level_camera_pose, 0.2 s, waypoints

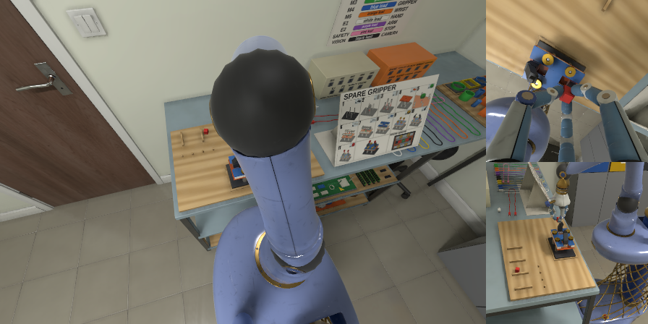R 49 538 437, -2 100 2, 96 1 27, 15, tips 0 -15 146, 15 8 146, -13 7 146. Base. Head -15 57. Camera 728, 0 84 54, 100 0 0
R512634359498600502596501527015t500500500i500500500m500500500 B500500500 E500500

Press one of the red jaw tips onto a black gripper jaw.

R515634355499600501597500523000t500513493i481491489m519491488 E502500
